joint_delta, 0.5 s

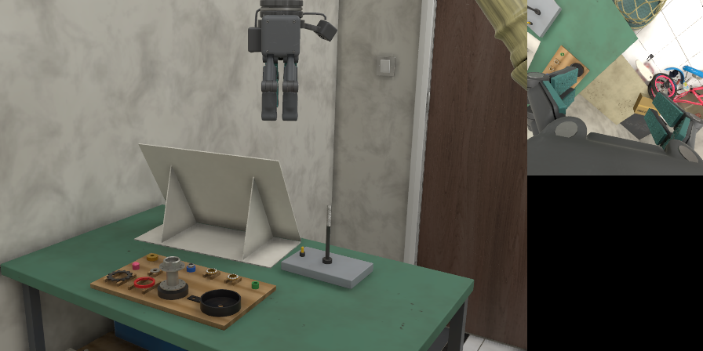R joints 151 25 46 111 -40 -70 54, 615 -62 460, 0 0 -100, 0 100 0, 112. Torso joints 693. Base. Camera 602 861 614, 4 -96 -27, -100 -4 0

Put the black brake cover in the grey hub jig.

R412531506480448443285500 B500500500
